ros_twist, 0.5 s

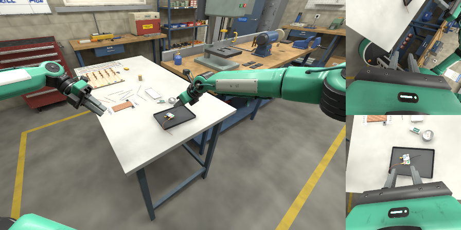R 728 141 149, 31 54 -78, 87 -49 1, 40. L 510 415 212, 0 -76 -65, 2 -65 76, 27. Camera 138 24 563, 75 19 -63, 25 -97 0

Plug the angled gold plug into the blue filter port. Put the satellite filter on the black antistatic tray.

finished: true
